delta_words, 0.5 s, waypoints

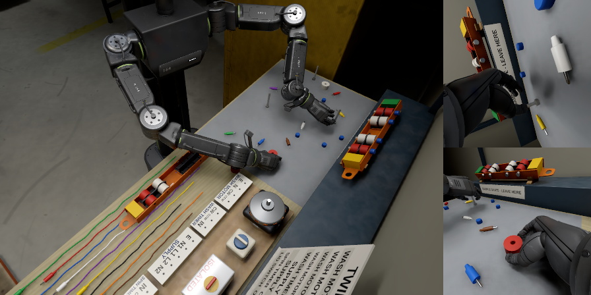R 200 875 635, 29 71 64, 91 0 -41, 19, tips 13 17 104, 12 59 105, 5 36 55, -8 34 50, -18 33 45. L 442 840 802, 77 56 30, -36 0 93, 24, tips 13 -21 104, 20 -58 105, 6 -57 105, -8 -34 56, -18 -33 50. Base. Camera 1748, 1 79 61, 100 -1 0

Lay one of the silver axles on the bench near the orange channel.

R left 1 near 1 tipaway 0 close 14t501520495i503481495m500501497r500501497l500501498 L right 4 down 2 away 1 tipright 1 open 1t500500500l500500500 B500500500
